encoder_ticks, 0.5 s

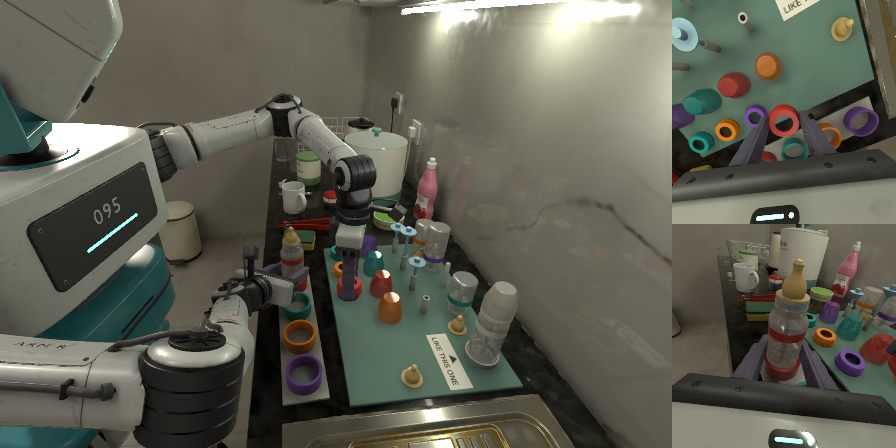R joints 83 -7 -122 100 -18 -33 -69, 323 293 57, 20 91 -37, 97 -22 -1, 54. L joints 103 44 -105 101 -82 82 52, 471 208 101, 1 0 -100, -6 -100 0, 55. Torso joints 385. Base. Camera 498 -359 589, -9 86 -51, 99 12 3
2996,1971,659,3191,1838,1677,1261,54,3219,2545,850,3192,1112,2981,2639,55,385,0,0,2048

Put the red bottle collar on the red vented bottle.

2996,1970,658,3189,1840,1677,1261,44,3314,2648,852,3314,1167,3040,2898,46,385,0,0,2048
